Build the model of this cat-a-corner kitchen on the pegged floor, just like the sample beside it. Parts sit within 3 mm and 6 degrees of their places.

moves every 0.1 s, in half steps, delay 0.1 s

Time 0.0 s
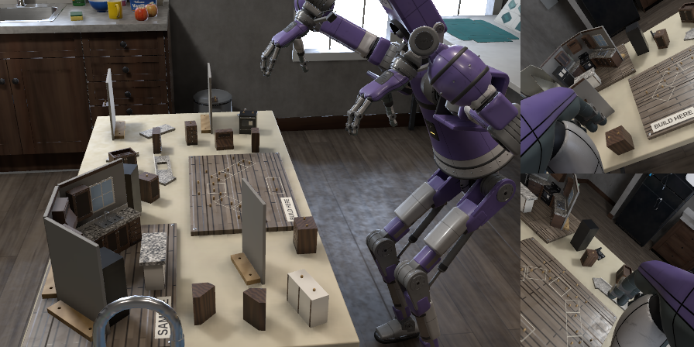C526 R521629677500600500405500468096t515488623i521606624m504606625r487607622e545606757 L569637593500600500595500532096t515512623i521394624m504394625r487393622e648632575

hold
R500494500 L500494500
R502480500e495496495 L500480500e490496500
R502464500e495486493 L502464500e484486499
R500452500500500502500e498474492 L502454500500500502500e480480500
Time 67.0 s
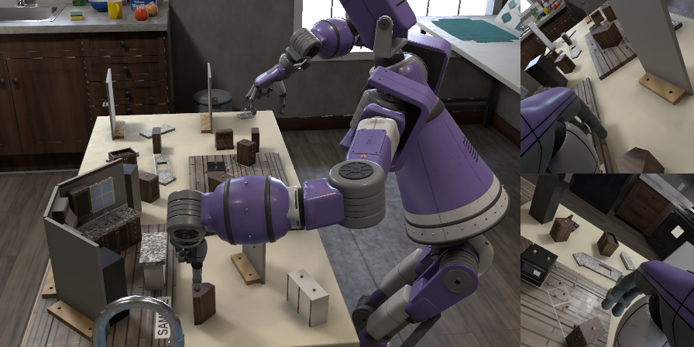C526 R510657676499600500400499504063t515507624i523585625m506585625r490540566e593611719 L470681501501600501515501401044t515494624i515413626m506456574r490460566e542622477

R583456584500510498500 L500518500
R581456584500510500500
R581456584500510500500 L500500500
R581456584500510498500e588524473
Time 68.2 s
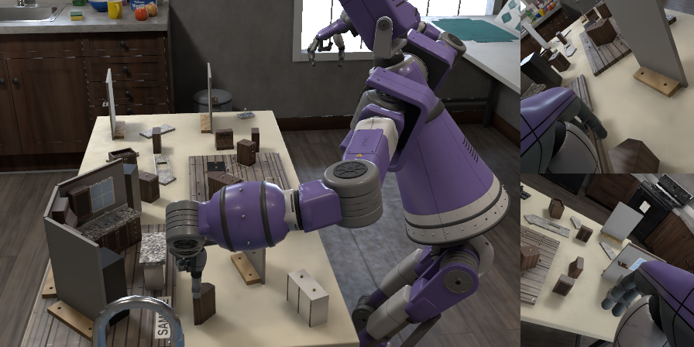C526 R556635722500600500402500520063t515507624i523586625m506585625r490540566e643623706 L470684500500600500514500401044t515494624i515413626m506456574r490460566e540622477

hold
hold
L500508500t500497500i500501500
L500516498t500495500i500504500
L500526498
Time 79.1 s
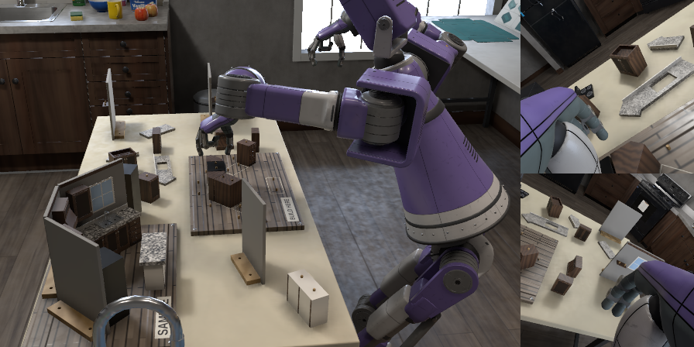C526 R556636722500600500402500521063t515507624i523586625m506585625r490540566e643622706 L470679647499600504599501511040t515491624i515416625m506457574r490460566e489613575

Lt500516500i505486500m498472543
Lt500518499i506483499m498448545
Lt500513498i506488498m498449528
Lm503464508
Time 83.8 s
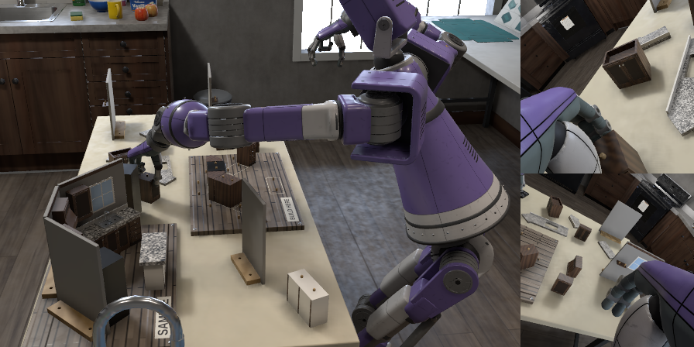C526 R556636722500600500402500521063t515507624i523586625m506585625r490540566e643623706 L425692628500600500587500451042t515482624i524426626m507426625r490460560e486623555

L500474500
L500468500t502477495r500499498
L500470500
L500480500
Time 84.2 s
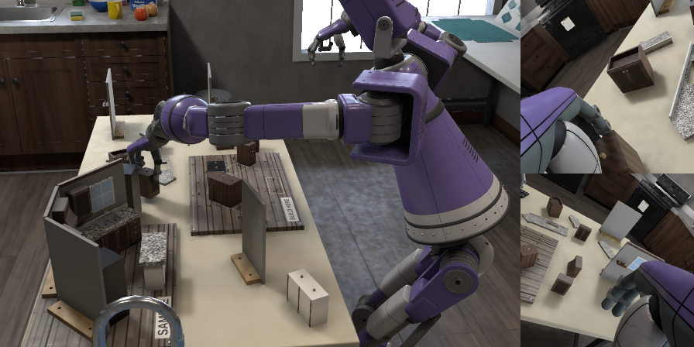C526 R556636722500600500402500521063t515507624i523586625m506585625r490540566e643623706 L425687628500600500587500451042t515482624i524426626m506426625r490459557e486621554

L500490500r500498499
hold
hold
hold
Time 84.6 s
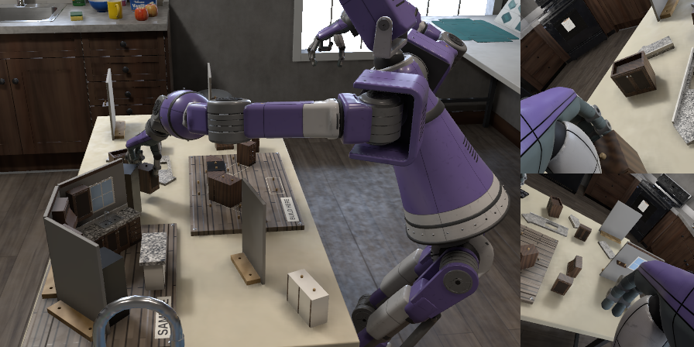C526 R556636722500600500402500521063t515507624i523586625m506585625r490540566e643623706 L425685628500600500587500451042t515482624i524426626m506426625r490457555e485619554

L502484500
L505464503
L516436511500502500500e500462492
L535418522500506500500e502450489
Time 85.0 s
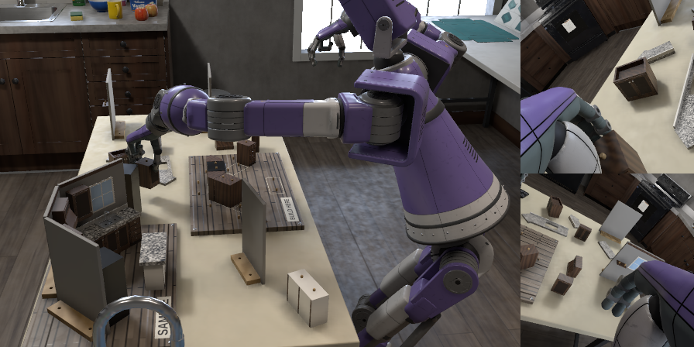C526 R556636722500600500402500521063t515507624i523586625m506585625r490540566e643623706 L426679628500600500587500451042t515482624i524426626m506426625r490456555e485618553

L562420539500508500500e503450495
L587438553500508498500e503458507
L602462564500510498500e504468520
L607482567500510500500e503480528
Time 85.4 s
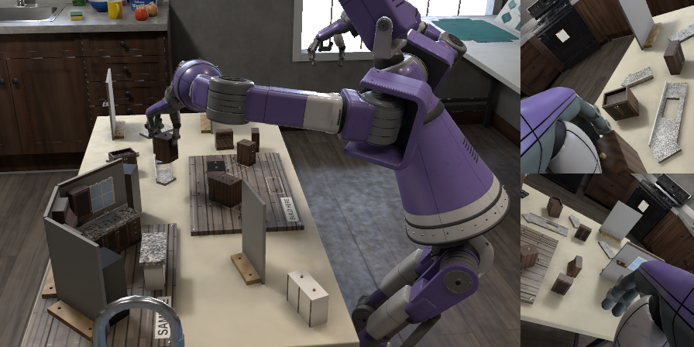C526 R556636722500600500402500521063t515507624i523586625m506585625r490540566e643623706 L441664638500600500584500446042t515482624i524426626m506426625r490456555e486607553

L609496569500510500500e504488540
L606504565500510498500e505492546
L604512564502508498500e506498552
L588522554502506500500e507502546
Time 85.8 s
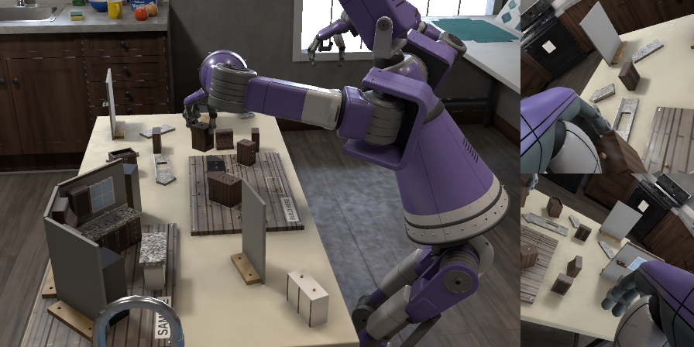C526 R556636722500600500402500521063t515507624i523586625m506585625r490540566e643623706 L465664652500600500580500440042t515482624i524426626m506426625r490456555e487604561

L558536538500504500500
L530550519500502498500
L511568506
L502576500
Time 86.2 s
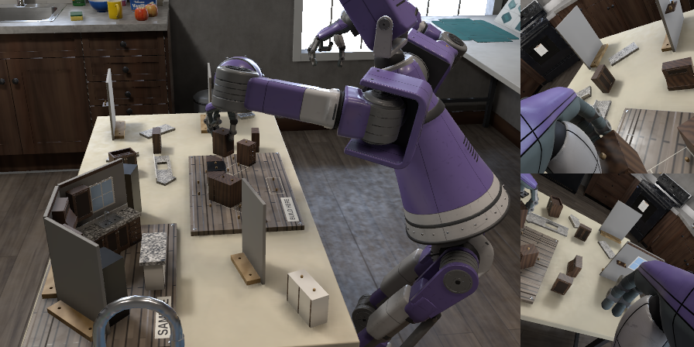C526 R556636722500600500402500521063t515507624i523586625m506585625r490540566e643622706 L476673659501600501578500438042t515482624i524426626m506426625r490456555e488607569

L500566500
L500540500e501518504
L500520500
L500506500
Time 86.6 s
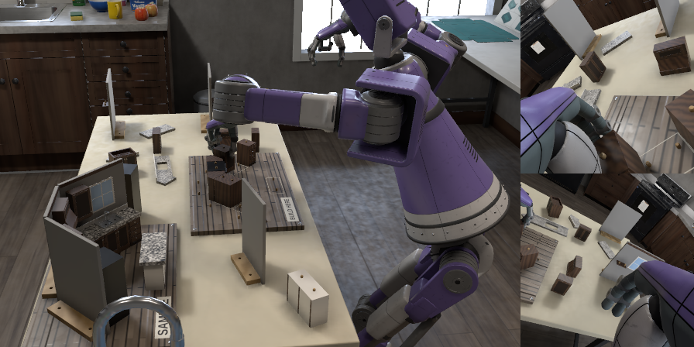C526 R556635722500600500402500521063t515507624i523586625m506585625r490540566e643622706 L476685659501600501578500438042t515482624i524426626m506426625r490456555e488615571

hold
hold
hold
L497500496
L493500495
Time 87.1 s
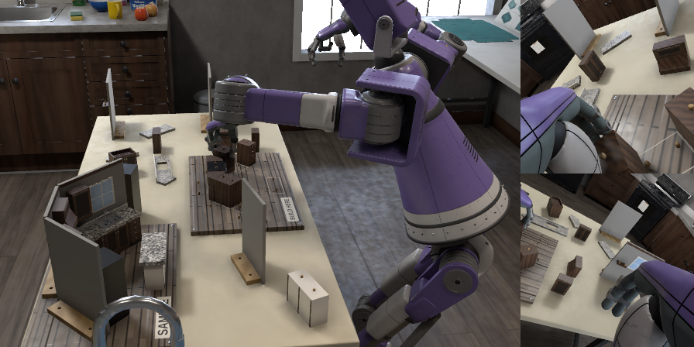C526 R556636722500600500402500521063t515507624i523586625m506585625r490540566e644622706 L476685659501600501578500438042t515482624i524426626m506426625r490456555e488615571

L493502493
L493504493
L497506494
L498508498
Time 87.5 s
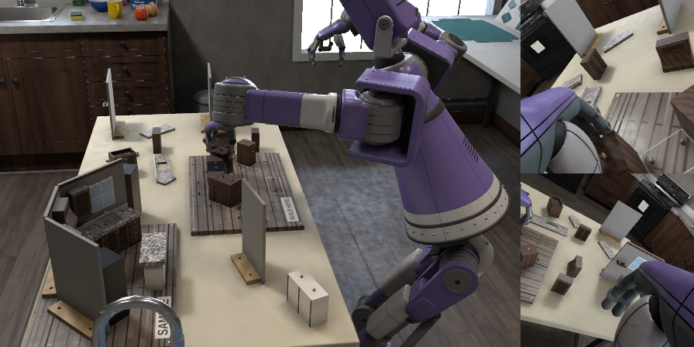C526 R556636722500600500402500521063t515507624i523586625m506585625r490540566e644622706 L475686658501600501578500438042t515482624i524426626m506426625r490456555e487616569

L500510500
L500510502
L500510500
L500510500
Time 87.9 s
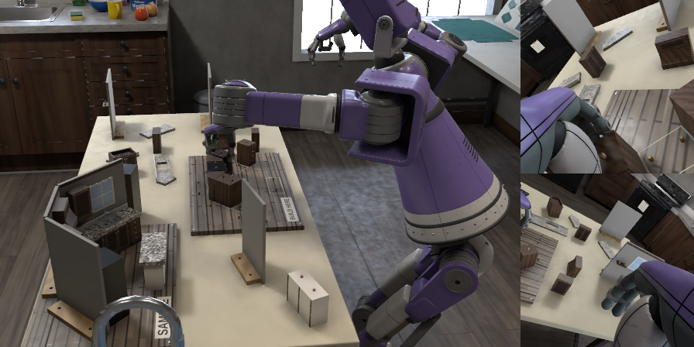C526 R556636722500600500402500521063t515507624i523586625m506585625r490540566e644622706 L474688658501600501578500438042t515482624i524426626m506426625r490456555e488617570

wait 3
Lt501488498i499506499m500505499
L500502500t500499500i500500501m500501500
Lt500501500i500499500m500499500
L500500500t500501500i500498500m500498500
L500488500t500501500i500498499m500498500
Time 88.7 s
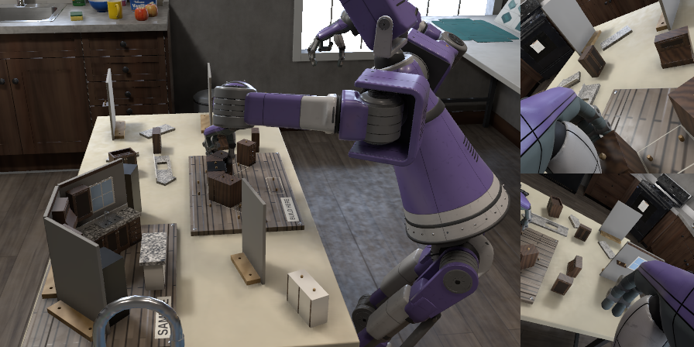C526 R556636722500600500402500521063t515507624i523586625m506585625r490540566e644622706 L474689658501600501578500438045t515485625i524425626m506425626r490456555e488618570

L500468498t500502500i500497500m500497500
L495440495500498502500t500508500i500492500m500492500r500502504e498460492
L486418489500494502500t500512500i500487500m500487500r500503506
L463418466498488500500t500513500i500486500m500486500r500502507
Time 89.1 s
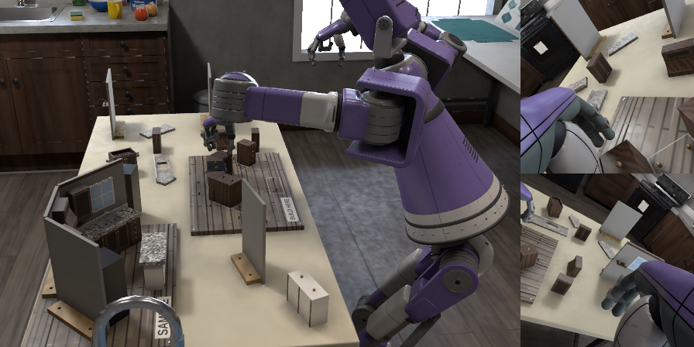C526 R556636722500600500402500521063t515507624i523586625m506585625r490540566e643622706 L473679657500600501579501439056t515489625i524419626m506419626r490458557e487613568

L438428443498480498500r500501506
L421450426500476498500r500501504e497472442
L413472419500476500500r500501503e499482439
L407486416500474500500e499494443
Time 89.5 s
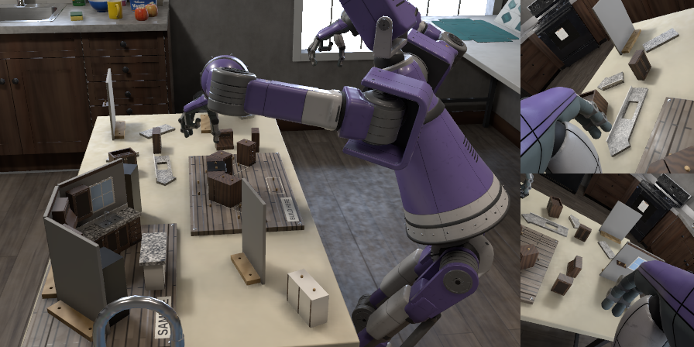C526 R556635722500600500402500521063t515507624i523586625m506585625r490540566e643622706 L459666644500600501587500451078t515500625i524407626m506407626r490460565e487605558

L407494418500474500500r500500501e499504453
L409498418498476500500e500508459
L408500414498474500500e501504465
L411502417500474502500e501506473
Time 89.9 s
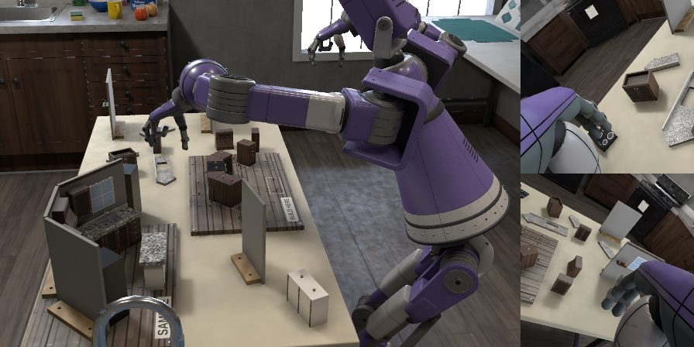C526 R556635722500600500402500521063t515507624i523586625m506585625r490540566e643623706 L439665626501600500595499469079t515500625i524407626m506407626r490460566e486605547

L409500418498476502500e501506482
L416500424498480500500
L428500434500486500500
L453508456500492502500
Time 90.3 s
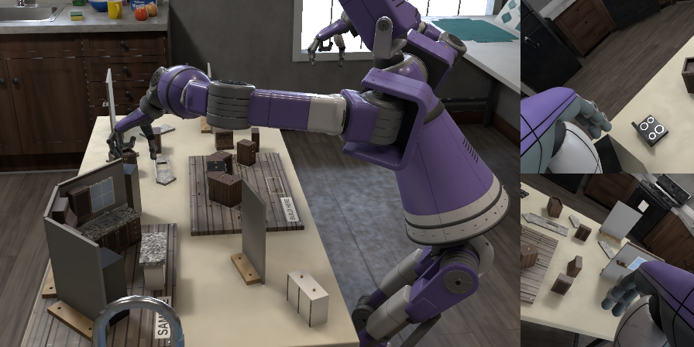C526 R556636722500600500402500521063t515507624i523586625m506585625r490540566e643623706 L420665608501600500599499485079t515500625i524407626m506407626r490460566e487606543

L475514478
L490510492
hold
L500500500
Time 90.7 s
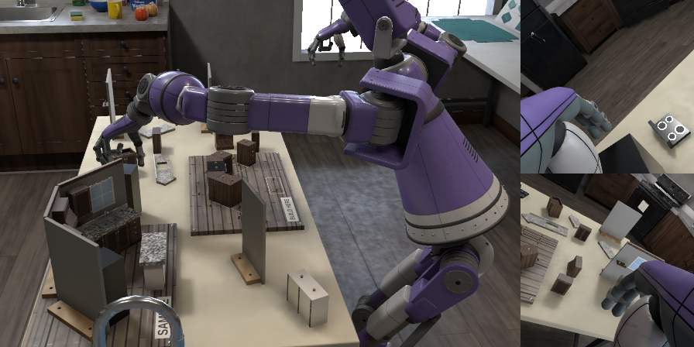C526 R556636722500600500402500521063t515507624i523586625m506585625r490540566e643623706 L415667604500600500599500487079t515500625i524407626m506407626r490460566e486609542

hold
L500502500t500498500i500501500m500502500
L500508502t500496500i500503500m500505500
L500518502t500496500
L500528500t500496500i500503500m500505500
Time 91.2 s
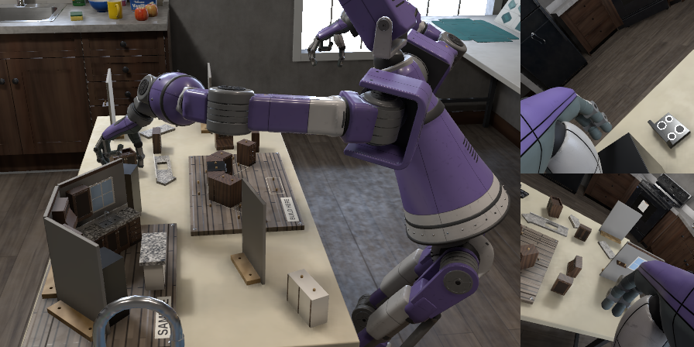C526 R556636722500600500402500521063t515507624i523586625m506585625r490540566e643623706 L415668604500600500599500487074t515498625i524409626m506410626r490460566e486609542

L500534500t500496500i500503500m500505500
L500530500t500496500i500503500m500505500
L500522500t500496500i500503500m500505500
L500510500t500496500i500503500m500505500
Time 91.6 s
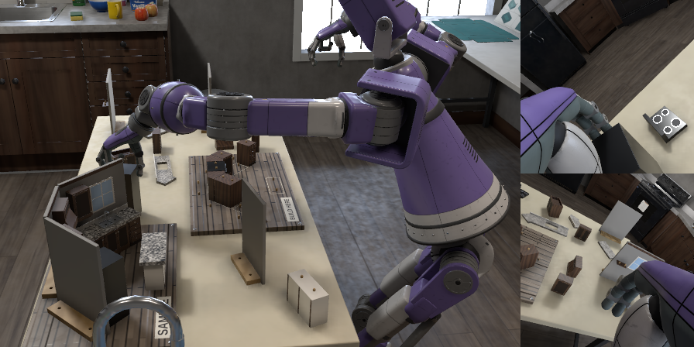C526 R556636722500600500402500521063t515507624i523586625m506585625r490540566e643623706 L415674604500600500599500487064t515493625i524412626m506416626r490460566e486612542

Lt500496500i500503500m500505500
Lt500496500i500504500m500501500
Lt500496500i500504500
Lt500501500i500504500
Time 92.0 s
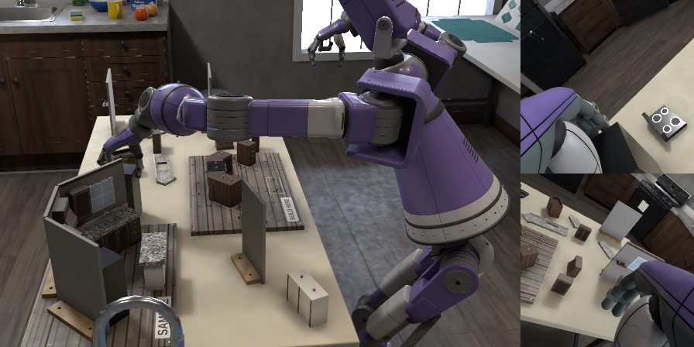C526 R556636722500600500402500521063t515507624i523586625m506585625r490540566e643623706 L415675604500600500599500487058t515490625i524416626m506419626r490460566e486613543

Li500504500
Li500504500
Lt500496500i500501500m500502500
Lt500487499i499505499m500506498r500499498
Lt501479498i499509499m500510498r500500497
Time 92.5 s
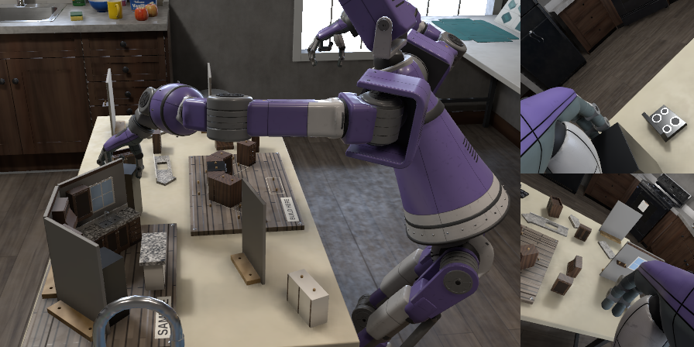C526 R556636722500600500402500521063t515507624i523586625m506585625r490540566e643623706 L415675604500600500599500487056t515490625i524420626m506419626r490460566e486613543

Lt501478497i499511499m500510498
Lt501477496i499512498m500512497r500500497
Lr500500497
hold
Lr500500497
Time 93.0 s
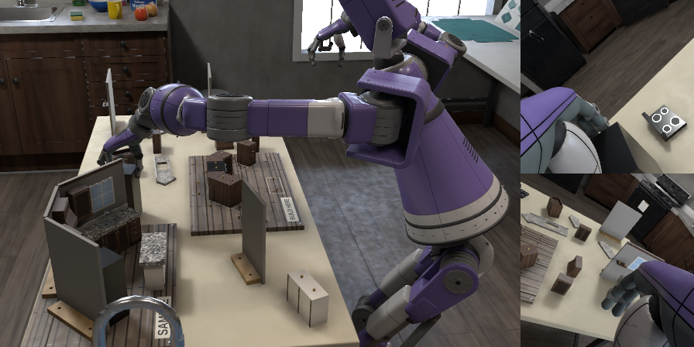C526 R556636722500600500402500521063t515507624i523586625m506585625r490540566e643623706 L415675604500600500599500487053t515488624i523421625m506420625r490460561e486613543

hold
hold
L500494500m500511498r500499498
L500488500
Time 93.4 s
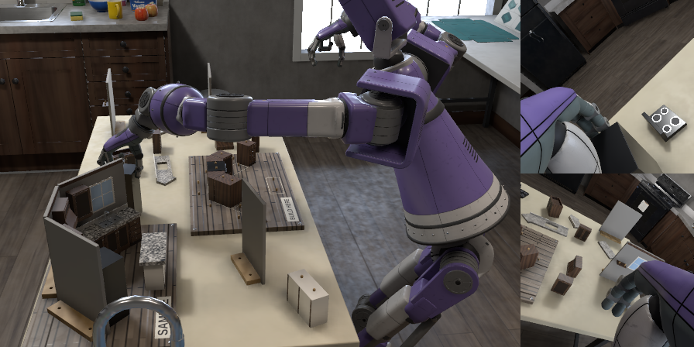C526 R556636722500600500402500521063t515507624i523586625m506585625r490540566e643623706 L415675604500600500599500487053t515488624i523421625m506420625r490460559e486613543

L500476500e502480500
L500470500t502477497r500499499e502478500
L500474500
L500484500
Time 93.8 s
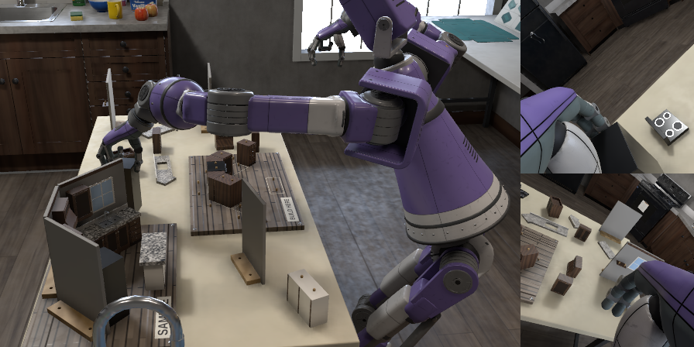C526 R556636722500600500402500521063t515507624i523586625m506585625r490540566e643622706 L415670604500600500599500487053t515488624i523421625m506420625r490458557e486610542

L500490500r500499499
hold
hold
Lr500502501
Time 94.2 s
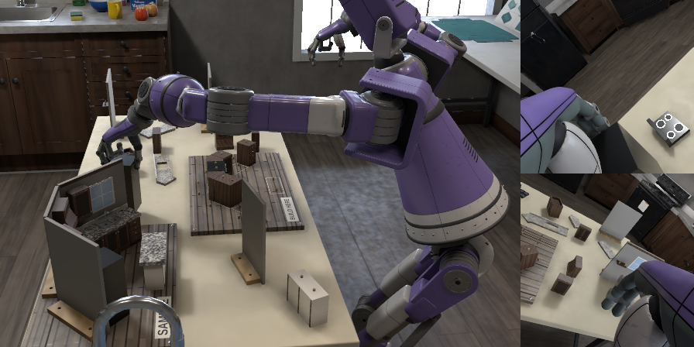C526 R556636722500600500402500521063t515507624i523586625m506585625r490540566e643623706 L415669604500600500599500487053t515488624i523421625m506421625r490457556e486609542

hold
hold
Lr500502501
Lr500502501
Lr500502501
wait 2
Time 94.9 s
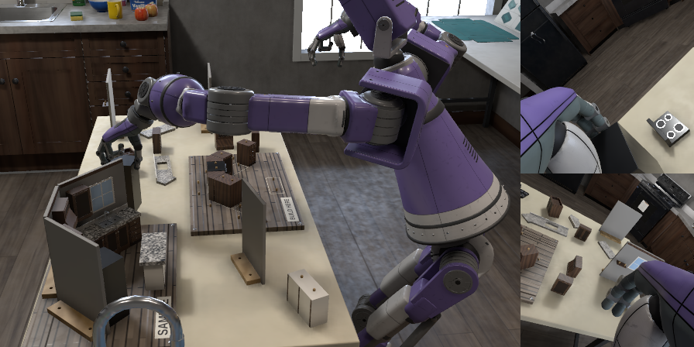C526 R556636722500600500402500521063t515507624i523586625m506585625r490540566e643623706 L415669604500600500599500487053t515488624i523421625m506421625r490461558e486609542

hold
L502484500
L504466499500504500500
L508442500500518500500
L519424503500532500500
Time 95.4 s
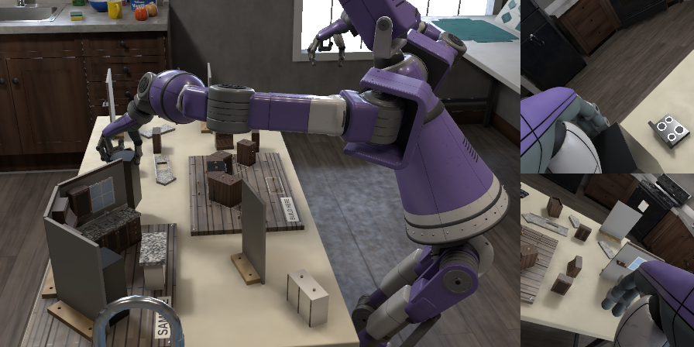C526 R556636722500600500402500521063t515507624i523586625m506585625r490540566e643623706 L415664604500600500599500484053t515488624i523421625m506421625r490461558e487608541

L535418501500548500500
L549424503500560498500
L566436504500564500500e518482446
L580452505500566500500e518488448
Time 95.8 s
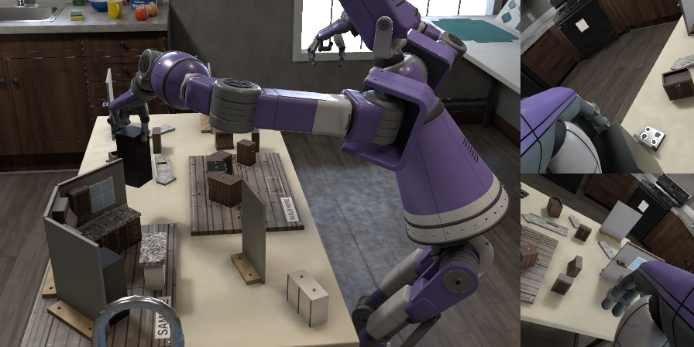C526 R556636722500600500402500521063t515507624i523586625m506585625r490540566e643623706 L424647604499600500586500449053t515488624i523421625m506421625r490461558e489603533

L591464505500568498500e517498452
L593476505500566498500e514504459
L595490506500566498500e512510467
L599494506500568498500e509512474
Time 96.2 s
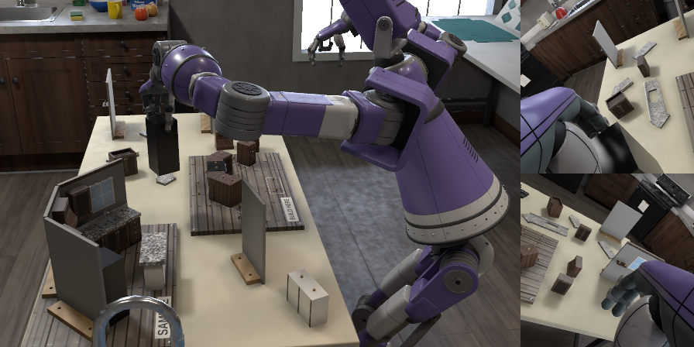C526 R556636722500600500402500521063t515507624i523586625m506585625r490540566e643623706 L443641605499600500550500414053t515488624i523421625m507421625r490461558e493602522

L601498505500568498500
L599502506500568498500
L599504508500568498500
L599506508500568498500
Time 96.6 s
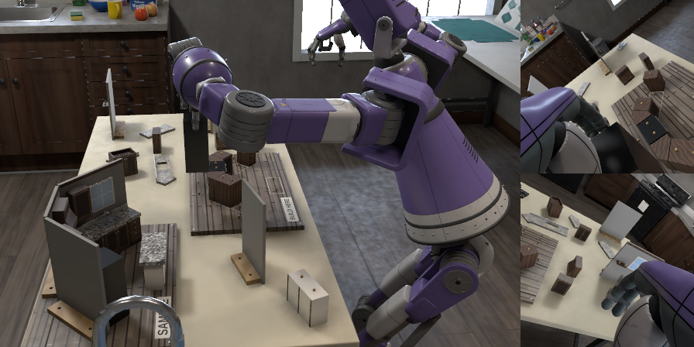C526 R556636722500600500402500521063t515507624i523586625m506585625r490540566e643623706 L465640606498600500501500400053t515488624i523421625m507421625r490461558e494605517

L599512506500568498500e495508507
L597518506500568498500
L587528506500558498500
L578540505500548498500
